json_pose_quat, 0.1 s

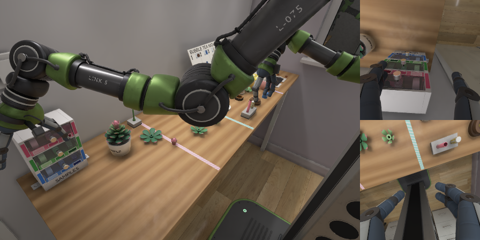R 258 -142 984, -11 -1 -99, -22 -97 4, 62, tips 0 -40 145, 12 39 147, -12 39 147. L 599 568 983, 18 0 -98, 1 100 0, 126, tips 0 75 146, 12 -74 147, -12 -74 147. Base. Camera 82 632 1354, 49 -65 -58, -78 -63 4
{"right": {"position": [0.258, -0.142, 0.984], "rotation": [0.014, 0.992, -0.113, -0.055], "gripper": 0.062, "thumb": [0.000, -0.040, 0.145], "index": [0.012, 0.039, 0.147], "middle": [-0.012, 0.039, 0.147]}, "left": {"position": [0.599, 0.568, 0.983], "rotation": [0.091, 0.003, 0.996, 0.000], "gripper": 0.126, "thumb": [0.000, 0.075, 0.146], "index": [0.012, -0.074, 0.147], "middle": [-0.012, -0.074, 0.147]}, "base": [0.000, 0.000, 0.000]}

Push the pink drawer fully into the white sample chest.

{"right": {"position": [0.258, -0.142, 0.985], "rotation": [0.013, 0.992, -0.113, -0.054]}, "left": {"position": [0.554, 0.568, 1.001], "rotation": [0.092, -0.001, 0.996, 0.000]}}
